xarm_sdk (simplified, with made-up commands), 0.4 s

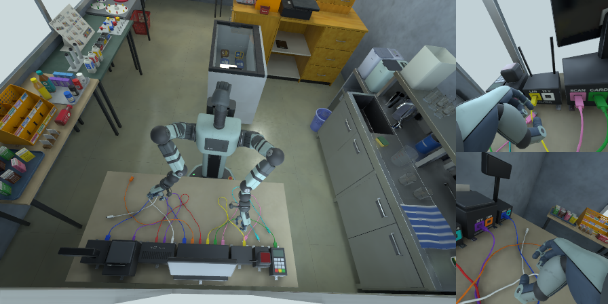R 461 -306 134, 42 0 -91, 1 -100 0, 22, tips 13 15 91, 14 63 92, 5 37 63, -8 33 56. L 560 187 112, 31 -36 -88, -75 -66 0, 9, tips 15 -24 90, 15 -55 92, 6 -36 62, -8 -34 56. Base. Camera 873 2 1336, -56 6 -83, -7 99 12
right.set_servo_cartesian([461.5, -305.9, 134.1, -179.9, -25.0, 0.3])
right.set_gripper_position(232)
right.move_thumb(13.4, 15.4, 90.5)
right.move_index(13.5, 63.2, 91.7)
right.move_middle(5.4, 36.7, 62.6)
right.move_ring(-8.3, 33.5, 55.6)
left.set_servo_cartesian([559.9, 186.8, 112.0, -179.9, -28.3, -48.6])
left.set_gripper_position(95)
left.move_thumb(14.5, -24.1, 90.2)
left.move_index(14.6, -55.0, 91.8)
left.move_middle(5.6, -36.5, 62.1)
left.move_ring(-8.2, -33.9, 55.9)
base.move(0.0, 0.0, 0.0)

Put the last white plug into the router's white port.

right.set_servo_cartesian([461.6, -307.0, 133.7, -180.0, -24.9, 0.3])
right.set_gripper_position(229)
right.move_thumb(13.3, 15.5, 90.8)
right.move_index(13.2, 63.5, 91.8)
right.move_middle(5.4, 36.7, 62.7)
right.move_ring(-8.3, 33.5, 55.7)
left.set_servo_cartesian([560.0, 185.9, 112.3, -180.0, -28.2, -48.6])
left.set_gripper_position(93)
left.move_thumb(14.6, -24.3, 90.2)
left.move_index(14.7, -54.8, 92.0)
left.move_middle(5.6, -36.5, 62.2)
left.move_ring(-8.2, -33.9, 56.0)
base.move(-10.3, -91.1, -5.8)
